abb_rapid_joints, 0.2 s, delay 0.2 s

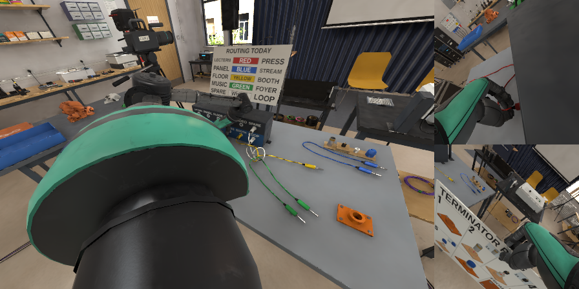R joints 137 45 -123 54 -42 80 141, 582 -330 372, -6 0 -100, 71 70 -4, 0, tips 15 40 125, 21 53 126, 4 51 123, -13 47 122, -27 49 108. L joints 50 98 -65 95 69 -98 143, 278 637 46, 2 4 -100, 78 -63 -1, 5, tips 15 -37 125, 24 -56 126, 7 -57 126, -10 -41 66, -21 -39 60. Torso joints 275. Base. Head 69 37. Camera 72 81 480, 23 74 -63, 93 -36 -9
T_ROB_R: MoveAbsJ [136.9,44.7,-123.1,53.9,-42.4,80.0,141.4], vmax, fine, tool0;
T_ROB_R: g_MoveTo 0.0;
T_ROB_R: Set_thumb [15.3,40.1,124.5];
T_ROB_R: Set_index [20.6,52.8,126.2];
T_ROB_R: Set_middle [4.0,50.7,123.0];
T_ROB_R: Set_ring [-12.6,47.5,121.7];
T_ROB_R: Set_little [-27.2,49.4,108.3];
T_ROB_L: MoveAbsJ [50.4,97.5,-65.3,95.3,68.6,-97.7,142.9], vmax, fine, tool0;
T_ROB_L: g_MoveTo 5.1;
T_ROB_L: Set_thumb [15.1,-36.7,124.8];
T_ROB_L: Set_index [23.7,-56.2,125.6];
T_ROB_L: Set_middle [6.6,-57.3,125.7];
T_ROB_L: Set_ring [-9.9,-40.6,65.8];
T_ROB_L: Set_little [-21.5,-39.1,59.6];
Set_torso [275.1];
Set_base [0.0,0.0,0.0];
Set_head [69.0,37.3];

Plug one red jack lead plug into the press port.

T_ROB_R: MoveAbsJ [136.8,44.4,-123.1,53.6,-42.3,80.0,141.5], vmax, fine, tool0;
T_ROB_R: Set_thumb [14.4,73.0,107.6];
T_ROB_R: Set_index [18.6,29.8,114.7];
T_ROB_R: Set_middle [4.6,43.8,119.2];
T_ROB_R: Set_ring [-11.5,42.6,119.2];
T_ROB_R: Set_little [-27.3,49.4,108.3];
T_ROB_L: MoveAbsJ [50.6,95.5,-64.5,92.6,67.9,-98.6,142.0], vmax, fine, tool0;
T_ROB_L: g_MoveTo 0.0;
T_ROB_L: Set_thumb [14.8,-42.7,124.9];
T_ROB_L: Set_index [23.7,-50.3,125.6];
T_ROB_L: Set_middle [6.7,-47.9,125.2];
T_ROB_L: Set_ring [-9.9,-41.0,65.0];
T_ROB_L: Set_little [-21.1,-39.1,59.5];
Set_base [0.1,0.0,0.0];
Set_head [68.9,37.3];
